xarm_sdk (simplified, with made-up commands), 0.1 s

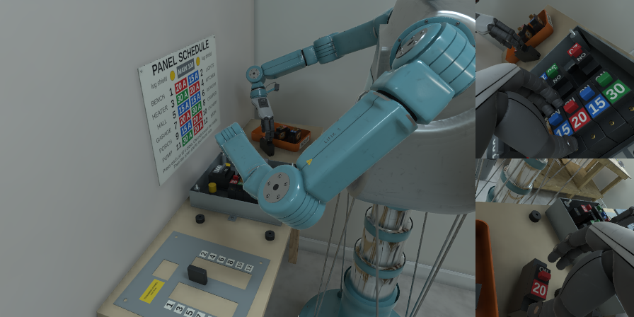R 446 -274 72, 0 1 -100, -52 86 1, 59, tips 15 10 124, 24 84 125, 6 84 125. L 399 44 67, 0 -1 -100, -3 100 -1, 37, tips 15 -20 124, 24 -72 126, 6 -72 125. Base. Camera 137 806 631, 32 -80 -51, -94 -35 -3
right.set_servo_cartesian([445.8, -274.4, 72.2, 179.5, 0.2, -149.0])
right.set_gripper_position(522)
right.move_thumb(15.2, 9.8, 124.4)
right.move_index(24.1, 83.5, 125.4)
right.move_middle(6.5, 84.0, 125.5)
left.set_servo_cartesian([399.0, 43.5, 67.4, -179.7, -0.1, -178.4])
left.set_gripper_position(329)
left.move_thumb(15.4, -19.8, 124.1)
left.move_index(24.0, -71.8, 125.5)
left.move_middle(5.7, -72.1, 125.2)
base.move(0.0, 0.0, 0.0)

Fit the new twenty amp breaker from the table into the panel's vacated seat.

right.set_servo_cartesian([445.8, -274.5, 69.2, 179.9, -0.1, -135.0])
right.set_gripper_position(524)
right.move_index(24.1, 83.7, 125.4)
right.move_middle(6.4, 84.2, 125.5)
left.set_servo_cartesian([399.4, 44.1, 70.6, -179.8, -0.1, -178.2])
left.set_gripper_position(196)
left.move_thumb(18.9, -55.6, 112.0)
left.move_index(21.8, -52.6, 120.3)
left.move_middle(5.1, -54.1, 118.2)
base.move(0.0, -0.1, 0.0)
